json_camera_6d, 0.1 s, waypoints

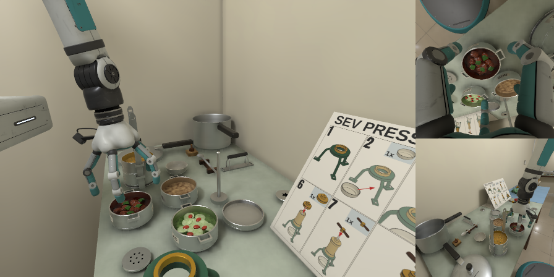R -199 103 543, 14 94 30, 89 -25 37, 134, tips 0 -75 147, 71 -23 147, 44 60 147, -44 61 147, -72 -24 147. Base. Camera 373, -2 -95 -33
{"arm": {"position": [-0.199, 0.103, 0.543], "rotation": [-0.427, -0.213, 0.879, 0.893, -0.254, 0.372], "gripper": 0.134, "thumb": [0.000, -0.075, 0.147], "index": [0.071, -0.023, 0.147], "middle": [0.044, 0.060, 0.147], "ring": [-0.044, 0.061, 0.147], "little": [-0.072, -0.024, 0.147]}, "base": [0.000, 0.000, 0.000]}

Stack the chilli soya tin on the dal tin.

{"arm": {"position": [-0.197, 0.133, 0.543], "rotation": [-0.395, -0.286, 0.873, 0.908, -0.266, 0.324], "gripper": 0.134, "thumb": [0.000, -0.075, 0.147], "index": [0.072, -0.023, 0.147], "middle": [0.044, 0.061, 0.147], "ring": [-0.043, 0.060, 0.147], "little": [-0.072, -0.023, 0.147]}, "base": [0.000, 0.000, 0.000]}
